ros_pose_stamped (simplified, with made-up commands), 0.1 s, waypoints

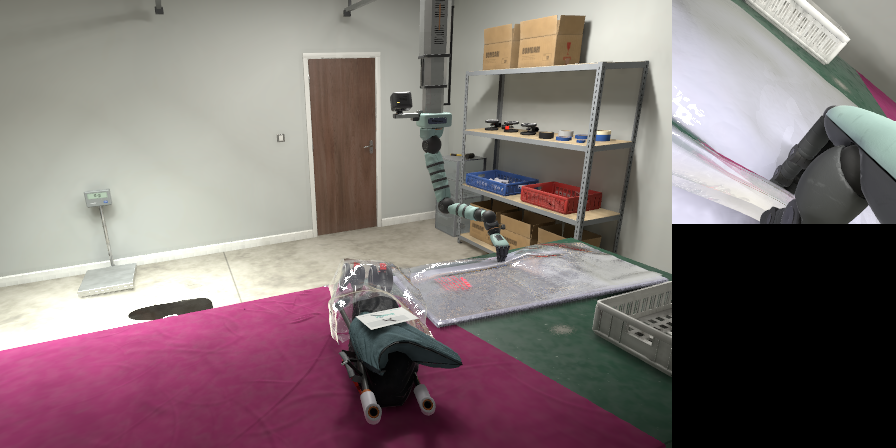R -230 531 49, -1 7 -100, -15 99 7, 13, tips 14 20 124, 20 48 125, 5 49 126, -11 52 120, -36 83 111. Base. Camera 851 2563 967, -9 -95 -31, -99 11 -4
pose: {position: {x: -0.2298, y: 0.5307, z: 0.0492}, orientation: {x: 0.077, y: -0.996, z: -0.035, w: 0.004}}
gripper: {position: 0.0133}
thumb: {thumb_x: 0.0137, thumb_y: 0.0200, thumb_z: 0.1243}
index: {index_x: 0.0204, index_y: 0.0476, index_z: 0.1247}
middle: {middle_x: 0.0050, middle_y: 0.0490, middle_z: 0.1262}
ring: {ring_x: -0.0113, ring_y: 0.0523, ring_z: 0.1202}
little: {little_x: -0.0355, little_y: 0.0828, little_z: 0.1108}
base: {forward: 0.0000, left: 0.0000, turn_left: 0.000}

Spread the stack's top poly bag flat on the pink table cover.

pose: {position: {x: -0.2280, y: 0.5264, z: 0.0413}, orientation: {x: 0.076, y: -0.997, z: -0.033, w: 0.001}}
gripper: {position: 0.0006}
thumb: {thumb_x: 0.0188, thumb_y: 0.0607, thumb_z: 0.1102}
index: {index_x: 0.0187, index_y: 0.0288, index_z: 0.1156}
middle: {middle_x: 0.0050, middle_y: 0.0377, middle_z: 0.1202}
ring: {ring_x: -0.0113, ring_y: 0.0518, ring_z: 0.1201}
little: {little_x: -0.0367, little_y: 0.0867, little_z: 0.1093}
base: {forward: 0.0000, left: -0.0003, turn_left: 0.001}
